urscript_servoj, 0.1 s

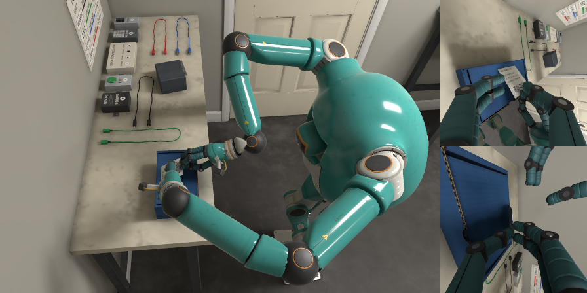R joints 122 28 -104 110 36 -88 123, 557 36 136, 91 -2 -42, 42 0 91, 0, tips 0 -7 145, 12 6 146, -12 5 146. L joints 88 61 -56 79 120 -62 110, 611 106 174, 17 -73 -66, -25 -68 69, 30, tips 0 24 146, 12 -23 147, -12 -23 147. Torso joints 448. Base. Camera 520 691 1047, -7 -62 -78, -100 10 1
servoj([2.1240, 0.4845, -1.8102, 1.9192, 0.6241, -1.5396, 2.1496]) # right
rq_move(255) # right
set_thumb([0.000, -0.007, 0.145]) # right
set_index([0.012, 0.006, 0.146]) # right
set_middle([-0.012, 0.005, 0.146]) # right
servoj([1.5333, 1.0589, -0.9772, 1.3750, 2.0923, -1.0744, 1.9215]) # left
rq_move(195) # left
set_thumb([0.000, 0.024, 0.146]) # left
set_index([0.012, -0.023, 0.147]) # left
set_middle([-0.012, -0.023, 0.147]) # left
set_torso([0.448])
set_base([0.000, 0.000, 0.0000])

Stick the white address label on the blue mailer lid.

servoj([2.0978, 0.4580, -1.8209, 1.9149, 0.5991, -1.5624, 2.1738]) # right
set_thumb([0.000, -0.001, 0.142]) # right
set_index([0.012, 0.003, 0.145]) # right
set_middle([-0.012, -0.001, 0.144]) # right
servoj([1.5381, 1.0360, -0.9847, 1.3682, 2.0780, -1.0623, 1.9323]) # left
set_thumb([0.000, 0.025, 0.146]) # left
set_base([0.000, 0.000, 0.0002])
